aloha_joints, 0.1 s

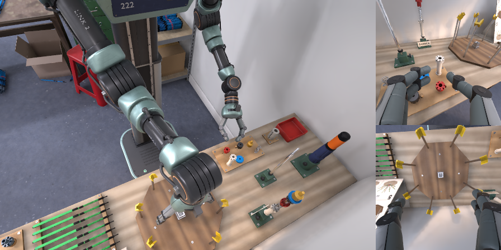R joints 42 -15 60 -11 -102 -83, 611 -110 1038, 0 0 -100, 0 100 0, 126, tips 0 -75 146, 12 74 147, -12 74 147. L joints -27 12 90 98 -22 -7, 416 224 882, 82 -37 -44, -41 -91 0, 30, tips 0 24 145, 12 -23 147, -12 -23 147. Torso joints 897. Base. Camera 709 -212 1633, -47 32 -82, 44 89 9
[-0.472, 0.209, 1.576, 1.717, -0.378, -0.127, 0.24, 0.000, 0.024, 0.145, 0.012, -0.023, 0.147, -0.012, -0.023, 0.147, 0.725, -0.256, 1.051, -0.196, -1.789, -1.440, 1.00, 0.000, -0.075, 0.146, 0.012, 0.074, 0.147, -0.012, 0.074, 0.147, 0.897, 0.000, 0.000, 0.000]

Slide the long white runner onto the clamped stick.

[-0.375, 0.163, 1.390, 2.069, -0.456, -0.535, 0.24, 0.000, 0.025, 0.145, 0.012, -0.023, 0.147, -0.012, -0.023, 0.147, 0.726, -0.256, 1.049, -0.195, -1.788, -1.440, 1.00, 0.000, -0.075, 0.146, 0.012, 0.074, 0.147, -0.012, 0.074, 0.147, 0.897, 0.000, 0.000, 0.000]
